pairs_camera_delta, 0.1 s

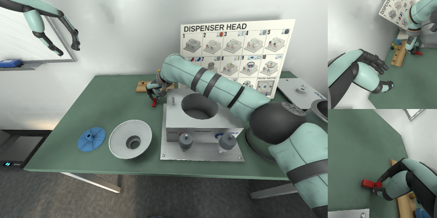R -42 -46 537, 5 66 75, -82 -40 41, 5, tips 13 27 104, 13 52 105, 5 38 55. L -245 -155 296, 5 66 75, -55 64 -53, 26, tips 12 -20 104, 21 -58 106, 5 -59 106. Base. Camera 392, -5 -66 -75

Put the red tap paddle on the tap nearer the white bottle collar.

R: position x=+0 y=-17 z=-24 rotation rx=+0.0 ry=-0.2 rz=-0.2 grip=-5 thumb thumb_x=+0 thumb_y=+4 thumb_z=-1 index index_x=+1 index_y=-4 index_z=-1 middle middle_x=+0 middle_y=+0 middle_z=+0 | L: position x=+0 y=+0 z=+0 grip=+1 thumb thumb_x=+0 thumb_y=+0 thumb_z=+0 index index_x=+0 index_y=+0 index_z=+0
